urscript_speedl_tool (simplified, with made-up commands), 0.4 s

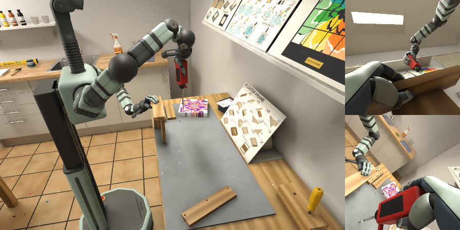R 8 345 923, -1 100 9, -15 -9 99, 31, tips -7 17 101, 19 56 104, 5 65 105, -14 61 101. L -137 584 1065, 72 3 -69, -5 100 -1, 12, tips 12 -28 104, 15 -52 105, 3 -53 106, -11 -53 102. Base. Camera 816, -3 53 85, 100 7 0

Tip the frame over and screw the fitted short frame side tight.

right: speedl(in_tool([0.085, 0.210, 0.023, 0.00, 0.01, -0.22]), a=5)
right: rq_move(204)
right: set_thumb([0.000, 0.000, 0.000])
right: set_index([0.000, 0.000, 0.000])
right: set_middle([0.000, 0.000, 0.000])
right: set_ring([0.000, 0.000, 0.000])
left: speedl(in_tool([0.001, 0.000, -0.002, 0.00, 0.01, 0.01]), a=5)
left: rq_move(255)
left: set_thumb([0.000, 0.000, 0.000])
left: set_index([0.000, 0.000, 0.000])
left: set_middle([0.000, 0.000, 0.000])
left: set_ring([0.000, 0.000, 0.000])
set_base([0.000, 0.000, 0.000])
